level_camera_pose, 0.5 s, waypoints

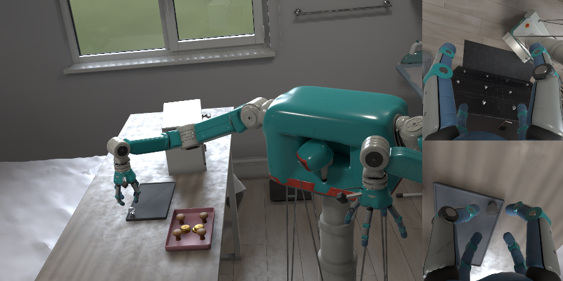R -418 971 1696, 1 100 0, -83 0 56, 55, tips 0 -34 123, 34 0 123, 0 34 123, -34 0 124. L 341 793 1120, 2 100 -1, -82 2 58, 126, tips 0 73 123, 73 0 123, 0 -73 123, -73 0 123. Base. Camera 1065, -4 41 91, 99 11 0
R395743674501600500417500556055t500500500i500500500m500500500r500500500 L585698530502600499418502558126t500500500i500500500m500500500r500500500 B500500500

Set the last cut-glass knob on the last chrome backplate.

R395750675501600500417500556036t500508499i491500499m500489499r510500499
